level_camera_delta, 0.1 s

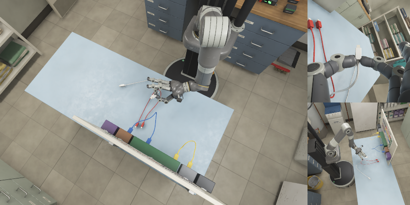R -49 991 366, -96 22 -15, -26 -84 48, 6, tips 0 -17 158, 30 94 176, 0 13 159, -30 103 174. Base. Camera 1162, -6 95 31, 100 6 0

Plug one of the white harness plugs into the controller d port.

R531480475514492511494t500512493i500501500m500482489r500506496 B500500500
